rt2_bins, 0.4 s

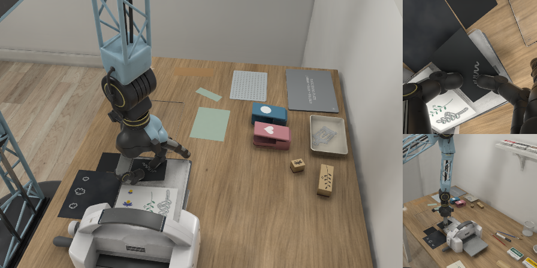R 498 -50 820, 1 2 -100, 59 81 2, 20, tips 0 -23 157, 30 107 170, 0 21 159, -30 108 170. Camera 735 -637 1557, -12 70 -70, 99 15 -1

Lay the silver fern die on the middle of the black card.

0 130 130 138 128 129 128 191 128 123 128 128 136 121 128 135 129 128 137 121
